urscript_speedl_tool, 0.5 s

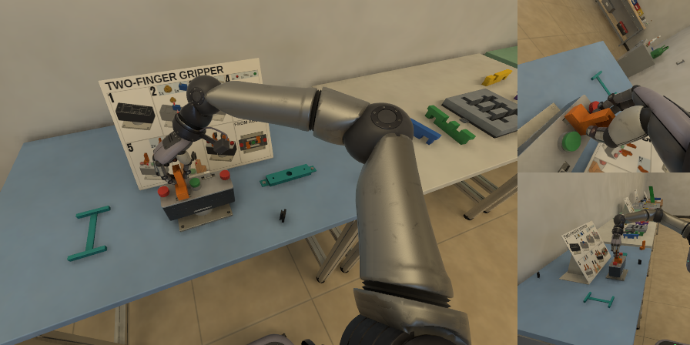R -184 396 334, -2 100 2, -92 -1 -40, 14, tips 13 24 105, 20 51 105, 4 50 106, -8 36 47. Base. Head -20 49. Camera 539, 0 75 66, 100 0 0

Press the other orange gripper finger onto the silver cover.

speedl(in_tool([0.000, 0.000, 0.000, 0.00, 0.00, 0.00]), a=5)
rq_move(171)
set_thumb([0.000, -0.008, 0.000])
set_index([0.000, 0.014, 0.000])
set_middle([0.000, 0.016, 0.000])
set_ring([0.000, -0.005, 0.013])
set_base([0.000, 0.000, 0.000])
set_head([0.00, 0.00])
